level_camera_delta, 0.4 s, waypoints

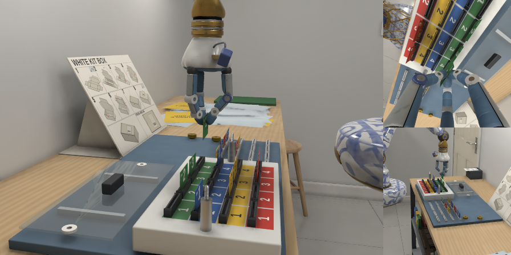R 27 131 695, 0 100 0, -98 0 22, 0, tips 0 -8 146, 6 4 146, -6 4 146. Base. Camera 298, 0 21 98, 100 -2 0

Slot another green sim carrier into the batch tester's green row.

R455507364499500500500t500510495i488493492m513492492 B500500500
